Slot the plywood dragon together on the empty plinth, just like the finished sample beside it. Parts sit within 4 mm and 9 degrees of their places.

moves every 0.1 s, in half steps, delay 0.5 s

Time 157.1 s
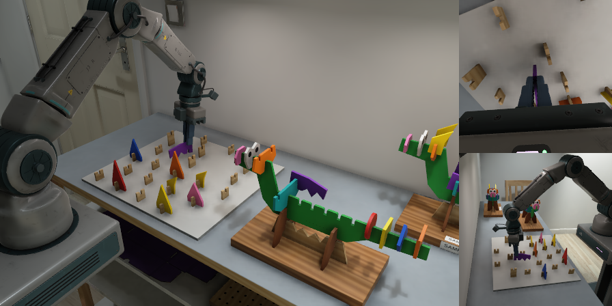C529 R467646539489599491565500424005e439536482

R538418427505462502500
R540428420503460503500
R545438416504460500500
R546446413504460500500
R547452411504460500500
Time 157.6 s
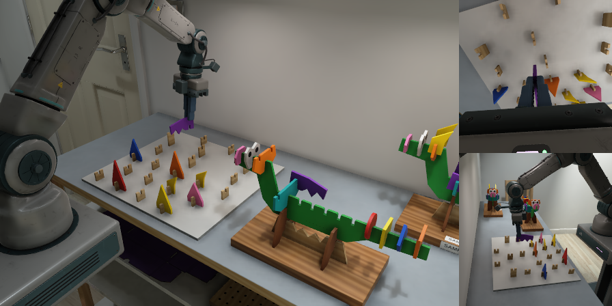C529 R472621530490599492575502434005e436521468

R548456408504458500500
R548458408504458500500
R547460406504460500500
R549466405503460501500
R549468405504460498500
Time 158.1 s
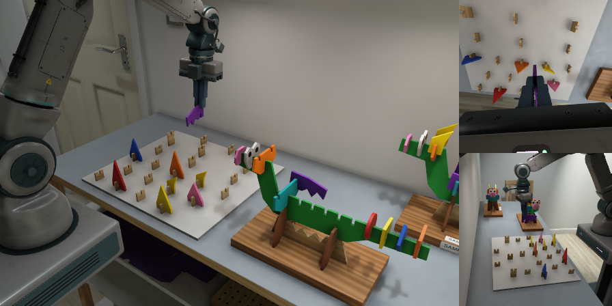C529 R483605508492599494593505464005e436510450

R549470405504458498500
R550472407504458498500
R550476407502460499500
R550480407502460499500
R548482408504458498500
